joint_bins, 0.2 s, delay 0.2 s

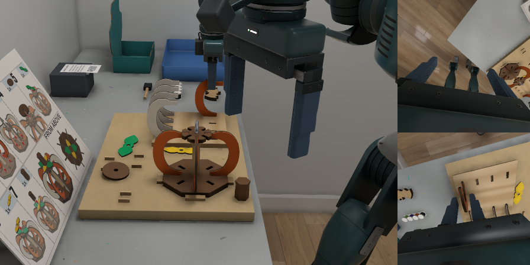R joints 68 121 -88 122 -89 70 -150, 200 -520 133, 0 1 -100, 49 87 0, 25. L joints 111 22 -94 76 -72 99 -125, 512 93 338, 0 0 -100, 0 -100 0, 110. Torso joints 415. Base. Camera 820 475 563, -45 -77 -44, -87 50 2

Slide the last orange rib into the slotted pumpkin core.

128 128 128 128 128 128 128 1 128 128 128 128 128 128 128 255 128 128 128 128
